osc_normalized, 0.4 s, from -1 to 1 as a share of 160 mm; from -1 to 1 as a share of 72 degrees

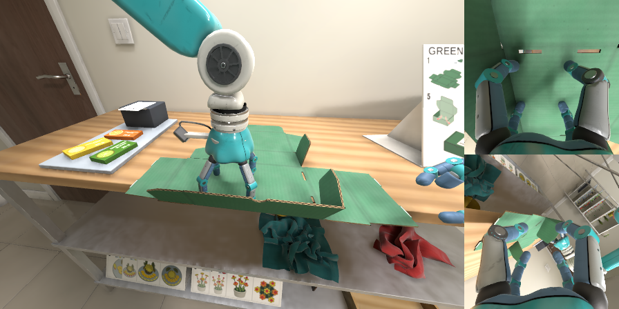R 359 -232 78, 2 83 -56, -7 56 82, 60, tips 0 -37 123, 37 0 123, 0 37 123, -37 0 123. L 397 72 15, 1 0 -100, 66 75 0, 91, tips 0 52 123, 52 0 123, 0 -52 123, -52 0 123. Base. Head 12 32. Camera 163 18 234, 83 18 -53, 21 -98 0

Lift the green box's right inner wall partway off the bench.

[-0.045, 0.079, -0.322, 0.000, 0.000, 0.000, 0.05, 0.000, 0.000, 0.000, 0.000, 0.000, 0.000, 0.000, 0.000, 0.000, 0.000, 0.000, 0.000, 0.000, 0.000, 0.000, 0.000, 0.000, 0.000, -0.43, 0.000, 0.000, 0.000, -0.007, 0.000, -0.006, 0.000, 0.000, 0.000, 0.000, 0.000, 0.000, 0.000, 0.000, 0.000, 0.000, 0.000]
